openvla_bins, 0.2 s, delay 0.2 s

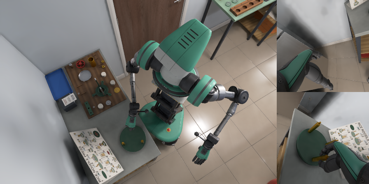R -56 273 1543, -16 36 92, -10 92 -38, 13, tips 16 35 123, 23 63 125, 7 62 124, -10 43 56, -22 42 51. L 436 458 1400, 6 38 92, 51 -81 30, 96, tips 15 12 123, 21 -106 124, 4 -106 125, -13 -107 122, -28 -104 102. Base. Camera 1609, -5 -39 -92

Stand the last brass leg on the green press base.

128 128 128 129 136 147 0 128 128 128 128 128 128 128 127 129 128 128 128 128 128 128 128 128 128 128 128 128 255 128 128 128 128 128 128 128 128 128 128 128 128 128 128 128 128 128 128
